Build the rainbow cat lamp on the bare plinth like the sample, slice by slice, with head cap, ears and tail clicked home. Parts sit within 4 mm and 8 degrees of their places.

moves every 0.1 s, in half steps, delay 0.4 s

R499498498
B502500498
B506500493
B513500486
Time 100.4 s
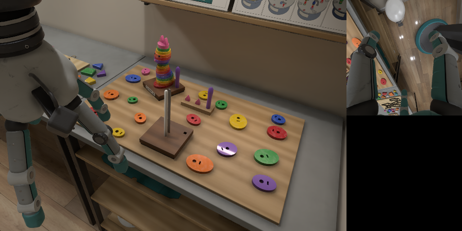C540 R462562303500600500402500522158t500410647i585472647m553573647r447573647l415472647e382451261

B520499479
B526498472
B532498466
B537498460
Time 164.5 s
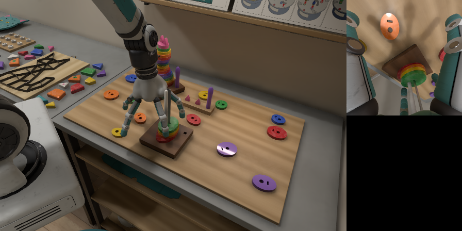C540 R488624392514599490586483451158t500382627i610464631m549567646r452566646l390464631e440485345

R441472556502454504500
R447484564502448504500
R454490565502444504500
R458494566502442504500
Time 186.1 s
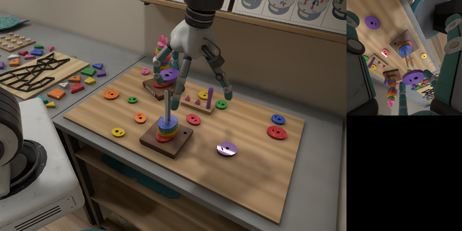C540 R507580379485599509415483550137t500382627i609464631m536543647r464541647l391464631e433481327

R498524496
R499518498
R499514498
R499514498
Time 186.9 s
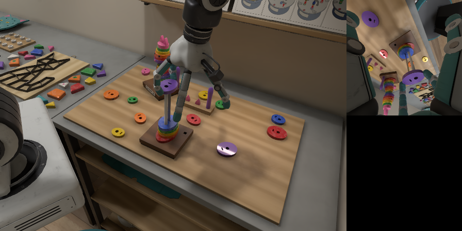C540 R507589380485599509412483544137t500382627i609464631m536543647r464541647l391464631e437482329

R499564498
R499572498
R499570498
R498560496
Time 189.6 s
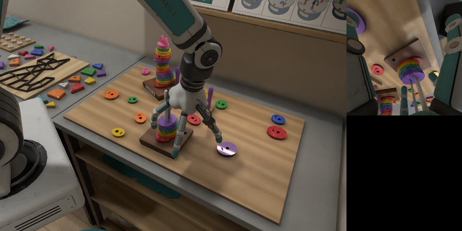C540 R507619380485599509412483544158t500382627i609464631m544559646r456560647l391464631e452487338

R571472503496510495500
R572490526495512493500
R561508550495512493500
R539530566495514493500
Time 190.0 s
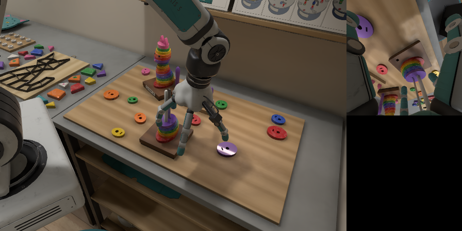C540 R512615378486599509412484546158t500382627i609464631m543560646r456560647l391464631e452487337

R522548571495514493500
R508556564495512493500
R499556553498510494500
R495548535500506496500
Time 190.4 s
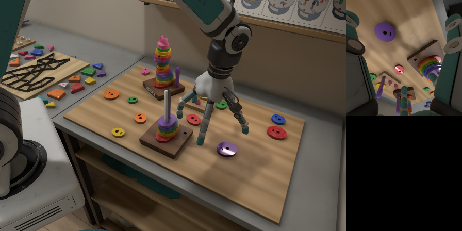C540 R526614386491599506416489554158t500382627i609464631m543560646r456560647l391464631e459491341

R497538519500504496500
R499520507499502498500
R498506501
hold
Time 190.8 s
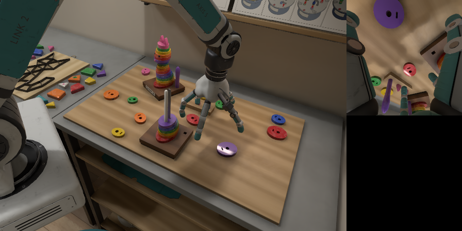C540 R528626399495600503421494561158t500382627i609464631m543560646r456560647l391464631e466498351

hold
Rm494491501r505493501
Rr506492501
hold
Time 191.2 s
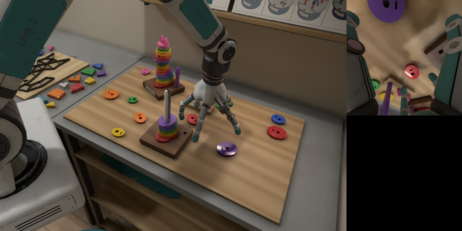C540 R528630401496600503422495562158t500382627i609464631m543560646r456560647l391464631e468501354

Rm497496500r504495500
Rr503497499
hold
hold
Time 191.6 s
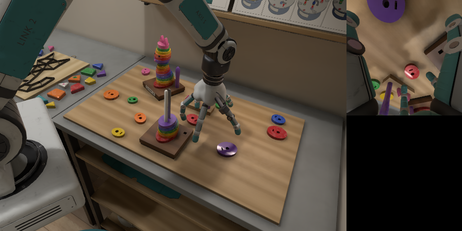C540 R528630401496600503422495562151t500382627i609464631m539553647r461554647l391464631e468501354

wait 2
R499512498502502499500
R498524496
R500524496
R501516497
R499510498
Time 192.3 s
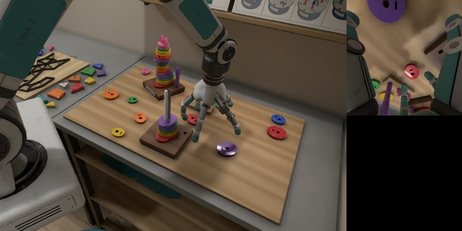C540 R528630401496600503422495562145t500382627i609464631m537550647r464550646l391464631e468501354

R499506498
hold
Rm499499500
Rm498498499
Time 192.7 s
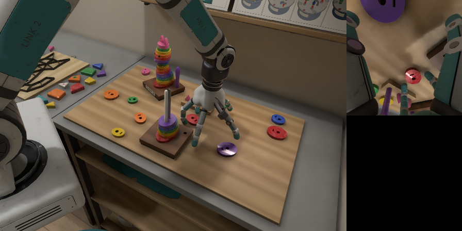C540 R528635401496600503422495563145t500382627i609464631m537550647r464550646l391464631e470503355

hold
Rm493491499r506492500
Rm494492500r506491500
Rr506490499
Rm496494501
Rm496494501
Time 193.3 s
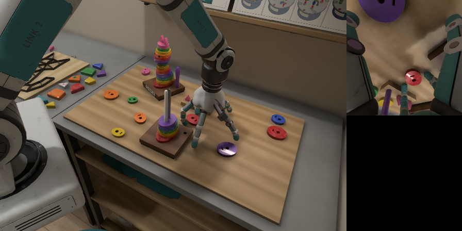C540 R528636401496600503422495563144t500382627i609464631m535549646r464550646l391464631e470503356

Rr501498500
R501500497500500500500m496493500
R501500497m496493500
Rr501499500
